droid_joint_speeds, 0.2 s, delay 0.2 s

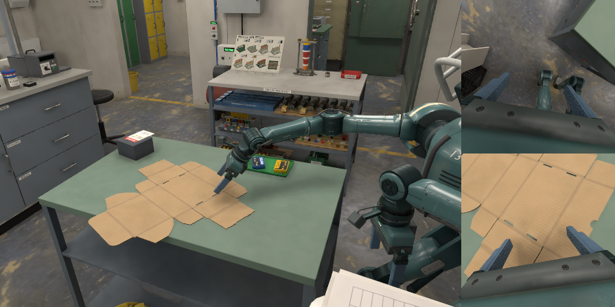R joints 86 23 -88 48 -112 56 -147, 746 -232 50, 59 -2 -81, -4 -100 0, 110. L joints 131 63 -117 126 -70 89 -122, 348 252 130, -1 1 -100, -1 -100 -1, 110. Torso joints 251. Base. Camera 656 841 706, 4 -89 -45, -100 -3 -3

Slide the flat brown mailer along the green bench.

[-0.17, 0.28, 0.09, 0.20, 0.22, -0.24, -0.62, 0.00, 0.00, -0.02, 0.00, 0.00, 0.01, 0.00, 0.01, 0.00, 0.000, 0.000, 0.000, 0.00]
